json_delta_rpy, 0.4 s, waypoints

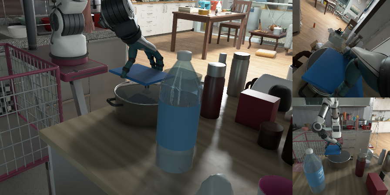R 247 -581 173, 1 2 -100, 100 -2 1, 96, tips 15 -27 114, 21 117 118, 4 118 119, -12 117 115. Camera -366 -1180 452, 68 62 -39, 69 -72 4

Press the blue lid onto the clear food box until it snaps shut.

{"arm": {"position": {"x": 99.7, "y": 26.4, "z": 0.1}, "rotation": {"roll": -0.6, "pitch": -0.1, "yaw": 0.8}, "thumb": {"thumb_x": -2.0, "thumb_y": 1.0, "thumb_z": 1.0}, "index": {"index_x": -1.1, "index_y": -8.6, "index_z": 3.3}, "middle": {"middle_x": 0.5, "middle_y": -6.2, "middle_z": 1.3}, "ring": {"ring_x": 0.2, "ring_y": -4.5, "ring_z": 1.8}}}
